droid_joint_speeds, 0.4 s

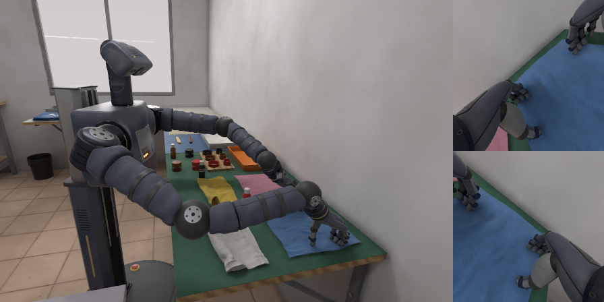R joints 63 21 -47 54 53 -61 0, 743 -180 16, 0 5 -100, 94 35 2, 63, tips 15 8 124, 21 85 125, 4 86 126, -13 87 122, -28 82 109. L joints 85 9 -100 68 51 -67 83, 677 -2 15, 2 -4 -100, -98 -18 -2, 67, tips 15 -5 124, 21 -85 125, 4 -88 125, -12 -86 122, -27 -82 111. Torso joints 603. Base. Camera 449 -821 522, -4 94 -33, 100 5 3

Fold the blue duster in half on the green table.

[0.00, 0.00, 0.00, 0.00, 0.00, 0.00, 0.00, 0.49, 0.000, 0.010, 0.000, 0.000, -0.014, 0.000, 0.000, -0.014, 0.000, 0.000, -0.015, 0.000, 0.000, -0.016, 0.000, 0.00, 0.00, 0.00, 0.00, 0.00, 0.00, 0.00, 0.54, 0.000, -0.007, 0.000, 0.000, 0.013, 0.000, 0.000, 0.005, 0.000, 0.000, 0.014, 0.000, 0.001, -0.011, -0.001, 0.000, 0.000, 0.000, 0.000]
